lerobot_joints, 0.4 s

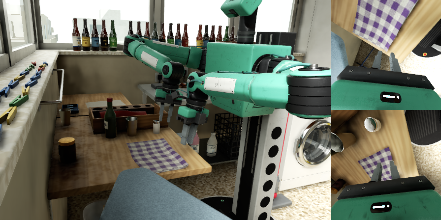R joints 101 23 -103 127 -95 80 33, 411 -30 105, 15 0 -99, -94 31 -14, 23. L joints 95 53 -100 138 77 -82 13, 420 193 95, 17 -1 -98, -94 -29 -16, 23. Torso joints 590. Camera 828 925 450, -38 -88 -28, -92 39 3
{"right_j1.pos": 101.0, "right_j2.pos": 22.7, "right_j3.pos": -102.6, "right_j4.pos": 127.5, "right_j5.pos": -95.4, "right_j6.pos": 79.5, "right_j7.pos": 32.9, "right_grip.pos": 21, "left_j1.pos": 95.1, "left_j2.pos": 53.3, "left_j3.pos": -100.4, "left_j4.pos": 137.9, "left_j5.pos": 77.1, "left_j6.pos": -81.9, "left_j7.pos": 12.7, "left_grip.pos": 21, "t1.pos": 590.4}

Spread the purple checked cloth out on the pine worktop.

{"right_j1.pos": 100.2, "right_j2.pos": 21.1, "right_j3.pos": -102.4, "right_j4.pos": 124.9, "right_j5.pos": -94.5, "right_j6.pos": 79.5, "right_j7.pos": 33.8, "right_grip.pos": 18, "left_j1.pos": 94.8, "left_j2.pos": 54.3, "left_j3.pos": -100.2, "left_j4.pos": 137.7, "left_j5.pos": 77.5, "left_j6.pos": -82.1, "left_j7.pos": 14.9, "left_grip.pos": 24, "t1.pos": 590.4}
